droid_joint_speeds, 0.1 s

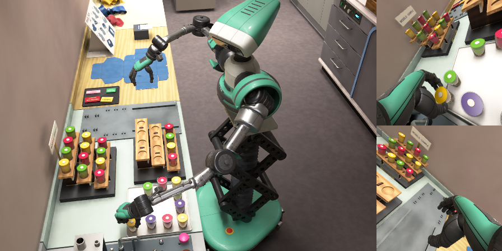R joints 90 86 -79 130 -112 70 -132, 439 -293 253, 0 0 -100, 100 -1 0, 69, tips 15 4 124, 21 89 126, 4 89 125, -13 89 122, -28 89 109. L joints 56 37 -22 39 75 -75 -71, 599 405 59, -1 -1 -100, -64 77 0, 38, tips 15 -20 124, 24 -74 125, 7 -73 125, -10 -41 63, -21 -39 56. Torso joints 298. Base. Camera 564 1362 1297, -16 -76 -63, -97 23 -2

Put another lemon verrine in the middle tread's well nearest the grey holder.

[0.00, 0.00, 0.00, 0.00, 0.00, 0.00, 0.00, 0.28, 0.000, 0.000, 0.000, 0.000, 0.000, 0.000, 0.000, 0.000, 0.000, 0.000, 0.000, 0.000, 0.000, 0.000, 0.000, -0.08, 0.20, 0.06, 0.71, -0.01, -0.27, 0.54, 0.76, 0.000, 0.000, 0.000, 0.000, 0.000, 0.000, 0.000, 0.000, 0.000, 0.000, 0.000, 0.000, 0.000, 0.000, 0.000, 0.000, 0.000, 0.000, 0.00]
